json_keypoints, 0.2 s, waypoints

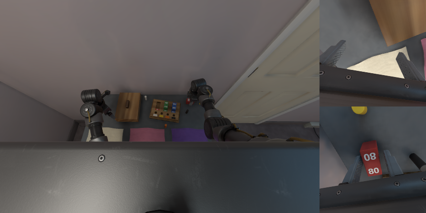R 565 -244 832, 0 0 -100, -100 6 0, 47. L 429 355 910, 0 0 -100, -63 -78 0, 110. Base. Head 0 63. Camera 113 0 1621, 45 0 -89, 0 -100 0
{"right": {"points": [564.8, -244.7, 951.8, 598.4, -246.1, 831.9, 531.6, -242.2, 831.8]}, "left": {"points": [429.4, 354.2, 1030.3, 388.6, 304.1, 910.0, 470.2, 405.3, 910.5]}, "base": [0.0, 0.0, 0.000], "head": [0.001, 1.099]}

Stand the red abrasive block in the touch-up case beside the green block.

{"right": {"points": [565.1, -244.8, 952.4, 578.7, -244.9, 832.4, 551.8, -243.5, 832.4]}}
